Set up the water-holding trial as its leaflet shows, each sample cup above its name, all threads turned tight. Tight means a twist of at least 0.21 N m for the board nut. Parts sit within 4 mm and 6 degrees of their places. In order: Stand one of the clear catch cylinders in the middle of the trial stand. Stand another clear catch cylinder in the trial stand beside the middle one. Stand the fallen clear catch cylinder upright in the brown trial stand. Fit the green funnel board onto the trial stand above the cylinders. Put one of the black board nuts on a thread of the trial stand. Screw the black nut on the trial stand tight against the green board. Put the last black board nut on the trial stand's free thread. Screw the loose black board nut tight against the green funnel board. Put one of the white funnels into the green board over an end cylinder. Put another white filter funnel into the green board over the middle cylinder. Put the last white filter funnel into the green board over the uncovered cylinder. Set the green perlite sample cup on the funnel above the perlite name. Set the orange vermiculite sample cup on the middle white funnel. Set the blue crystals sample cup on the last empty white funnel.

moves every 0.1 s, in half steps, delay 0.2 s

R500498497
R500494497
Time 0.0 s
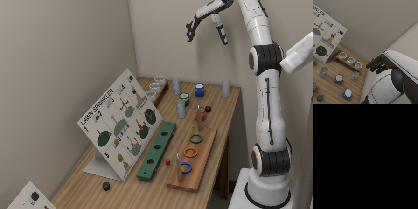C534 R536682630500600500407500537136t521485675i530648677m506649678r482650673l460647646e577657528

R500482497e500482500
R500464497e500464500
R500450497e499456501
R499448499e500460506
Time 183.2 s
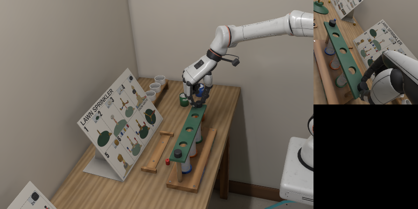C534 R520721564500600500405500470010t518544677i524587678m510564599r486559589l469558580e628628517

Rt501496500i499504500
R503498497t500496499i500504499
Rt495498499i505502499
Rt488502500i512499500
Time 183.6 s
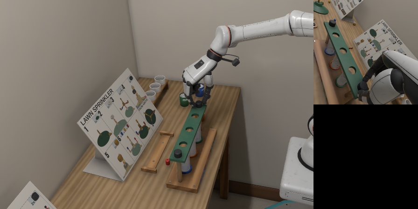C534 R520721564500600500405500470014t521541677i522590678m510564599r486559589l469558580e628628517

Rt483507500i515494500
Rt486509500i513492500
Rt495509500i505492500
Rt504511499i497490498
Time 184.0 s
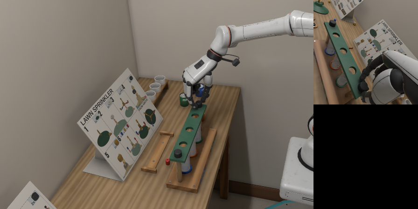C534 R520721564500600500405500470007t504546676i539585678m510564599r486559589l469558580e628628517

Rt510513499i493487497
Rt512508499i495491497
Ri495491497
Rt512508499i495492497
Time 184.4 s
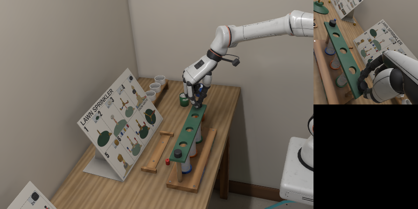C534 R521721564500600500405500470000t505552677i537580678m510564599r486559589l469558580e628628517

Rt512508498i494492496
Rt513509497i493492496
Rt514510497i493491496
Rt514511496i494490496
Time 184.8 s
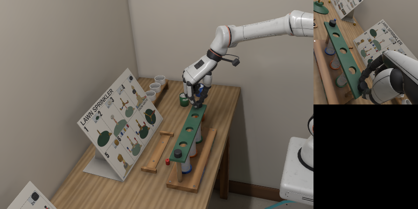C534 R520721564500600500405500470005t510548677i533584678m510564599r486559589l469558580e628628517

Rt513513496i495488496
Rt511514496i496488496
Rt504500500i496501500
Rt502497500i498503500
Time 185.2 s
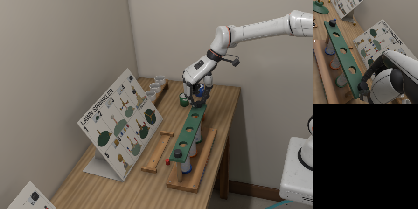C534 R520721564500600500405500470009t518544677i525587678m510564599r486559589l469558580e628628517

Rt501496499i500505499
Rt498497499i503503499
Rt491500500i509500500
Rt484505500i514495500
